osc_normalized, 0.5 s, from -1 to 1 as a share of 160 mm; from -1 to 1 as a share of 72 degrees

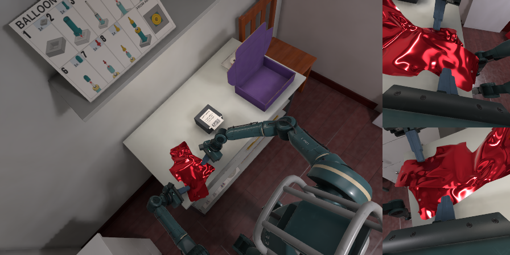R 556 -41 16, 14 66 -74, 98 -19 1, 0. L 530 120 16, -12 -74 -66, -98 18 -1, 0. Base. Camera 162 118 1247, 43 -19 -88, -71 -67 -20

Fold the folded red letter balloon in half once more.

[-0.157, -0.011, -0.006, 0.002, 0.002, -0.047, 1.00, -0.101, -0.147, 0.005, -0.002, 0.003, 0.157, 1.00, 0.000, 0.000, 0.000]
